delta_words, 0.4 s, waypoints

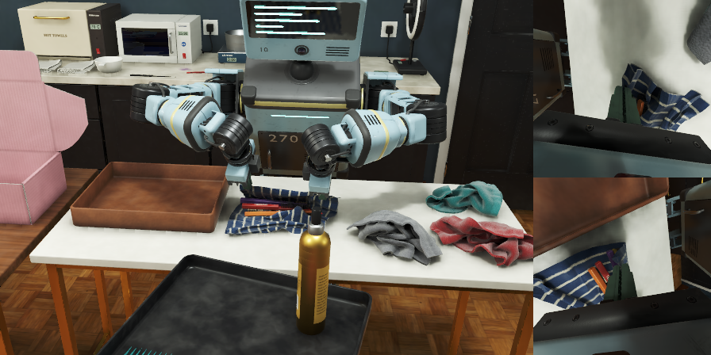R -46 594 1221, 13 85 51, 19 -53 83, 2. L 148 609 1196, 12 85 51, -19 52 -83, 2. Base. Camera 1477, 0 43 90, 100 -1 0

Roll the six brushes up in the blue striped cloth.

R left 6 down 21 near 26 tipaway 3 tipright 1 open 1 L left 5 down 10 near 17 tipaway 4 tipright 1 open 2 B500500500
